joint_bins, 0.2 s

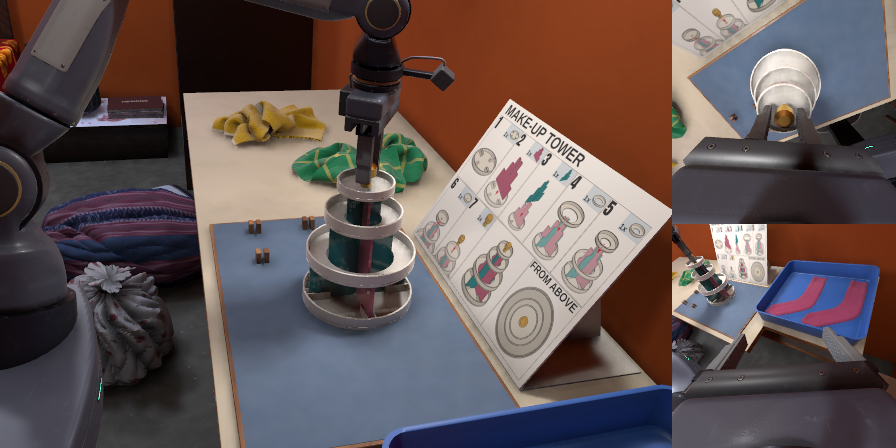R joints 49 -5 -7 115 50 71 66, 354 -364 275, 66 54 -52, 58 -81 -11, 110. L joints 10 31 18 75 -30 80 166, 531 267 233, 0 1 -100, -45 -89 -1, 35. Torso joints 499. Camera 348 -528 600, 15 86 -49, 99 -15 5

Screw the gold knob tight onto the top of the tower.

128 128 128 128 128 128 128 255 128 128 128 128 128 128 128 45 128
